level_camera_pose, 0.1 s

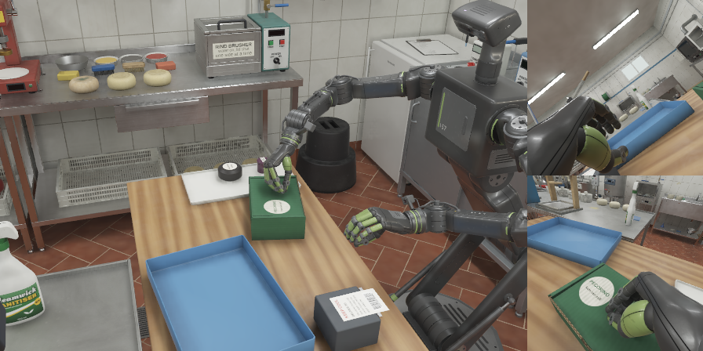R 63 825 1363, 20 87 -45, -90 -2 -44, 0, tips 14 42 123, 22 51 125, 4 51 125, -12 52 120, -27 53 109. L 234 795 1073, -76 62 -17, 61 78 13, 28, tips 15 -26 124, 21 -68 125, 4 -69 125, -13 -69 121, -28 -70 109. Base. Camera 1786, 0 50 87, 100 -1 0
R516706591520587455410498456000t500500500i500500500m500500500r500500500l500500500 L558699518424562483561578513028t500500500i500500500m500500500r500500500l500500500 B500500500

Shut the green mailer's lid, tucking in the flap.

R517708591521587455410499456000t501502500i499497499m499500500r500502501 L562700506425563481561578515028m500499501
